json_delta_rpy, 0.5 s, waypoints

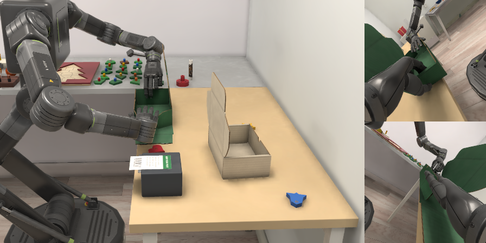R 364 -162 786, -1 55 -84, 2 84 55, 29, tips 57 103 74, 27 142 98, 4 153 102, -17 144 97, -40 123 85. L 388 98 845, 0 -22 -98, 6 97 -21, 23, tips 16 -28 125, 24 -66 125, 6 -65 125, -10 -42 69, -21 -39 60. Base. Camera 429 -1575 1455, 5 91 -40, 100 -5 1

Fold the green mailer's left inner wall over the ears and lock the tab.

{"right": {"position": {"x": -0.8, "y": -8.7, "z": 11.2}, "rotation": {"roll": -8.4, "pitch": 0.5, "yaw": 0.0}, "grip": 0.32, "thumb": {"thumb_x": -0.9, "thumb_y": -0.1, "thumb_z": 0.8}, "index": {"index_x": -0.7, "index_y": 1.7, "index_z": -1.5}, "middle": {"middle_x": 0.0, "middle_y": 0.1, "middle_z": -0.2}, "ring": {"ring_x": -0.1, "ring_y": 0.7, "ring_z": 0.3}, "little": {"little_x": 0.1, "little_y": 0.1, "little_z": -0.1}}, "left": {"position": {"x": -0.6, "y": 0.7, "z": -7.3}, "rotation": {"roll": 0.5, "pitch": 1.0, "yaw": 0.0}, "grip": 0.23, "thumb": {"thumb_x": -0.1, "thumb_y": -0.1, "thumb_z": 0.0}, "index": {"index_x": 0.0, "index_y": 1.0, "index_z": 0.0}, "middle": {"middle_x": 0.0, "middle_y": 0.1, "middle_z": -0.2}, "ring": {"ring_x": 0.1, "ring_y": 1.3, "ring_z": -0.4}, "little": {"little_x": 0.2, "little_y": 0.0, "little_z": 0.0}}, "base": {"forward": 0.1, "left": 0.1, "turn_left": 0.0}}
